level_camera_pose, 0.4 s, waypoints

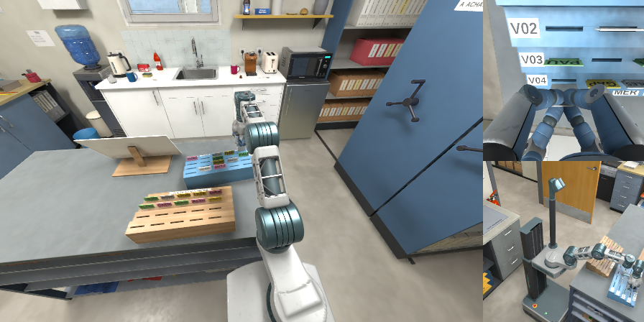R 2 572 732, -2 100 10, -85 -6 52, 3, tips 0 -10 157, 11 0 157, 0 11 157, -11 0 157. Base. Camera 704, 0 70 71, 100 0 0
R501643433498600510415494552003t500500500i500500500m500500500r500500500 B500500500

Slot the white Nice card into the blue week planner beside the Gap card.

R501645433498600510416494553000t500511495i486498492m501486492r515498492
